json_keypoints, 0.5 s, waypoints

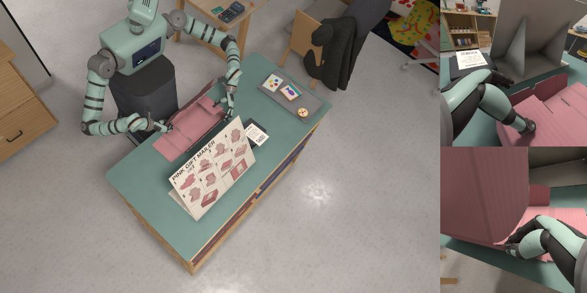R 464 -148 879, -27 81 -52, 93 8 -35, 0, tips 10 34 104, 18 40 104, 5 49 105. L 613 59 914, -20 -74 -65, -98 17 12, 81, tips 13 5 103, 18 -88 105, 3 -88 105. Base. Camera 1184 -609 2239, -29 36 -89, 71 70 5
{"right": {"points": [495.9, -245.6, 940.9, 454.4, -149.0, 882.2, 473.0, -147.4, 875.1], "thumb": [10.3, 34.2, 103.9], "index": [17.7, 40.3, 104.3], "middle": [4.7, 49.1, 104.7]}, "left": {"points": [637.7, 147.5, 991.3, 564.1, 67.6, 919.8, 662.4, 50.6, 908.1], "thumb": [13.3, 5.3, 102.9], "index": [17.8, -87.7, 104.7], "middle": [3.5, -87.9, 105.4]}, "base": [0.0, 0.0, 0.000]}

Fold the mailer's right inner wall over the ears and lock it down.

{"right": {"points": [496.0, -245.6, 940.6, 453.9, -149.3, 881.8, 472.7, -147.7, 874.5], "thumb": [27.0, 70.1, 79.7], "index": [15.9, 25.1, 96.2], "middle": [4.0, 31.7, 93.3]}, "left": {"points": [658.0, 143.8, 971.0, 566.1, 67.1, 920.0, 657.4, 49.2, 881.7], "thumb": [12.0, 6.0, 103.8], "index": [17.7, -87.5, 104.5], "middle": [3.5, -87.6, 105.1]}, "base": [0.3, 0.1, 0.000]}
